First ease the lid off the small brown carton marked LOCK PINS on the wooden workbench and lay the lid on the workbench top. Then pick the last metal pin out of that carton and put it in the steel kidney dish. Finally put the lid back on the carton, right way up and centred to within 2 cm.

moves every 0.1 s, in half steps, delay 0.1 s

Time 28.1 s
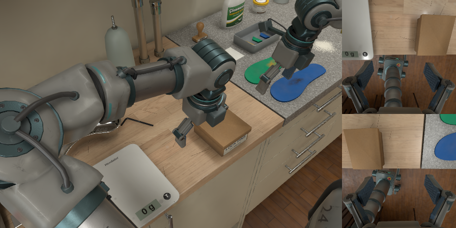C547 R562629396483598509579508561096e651582383 L510629357497598519581491559096e457557292

done
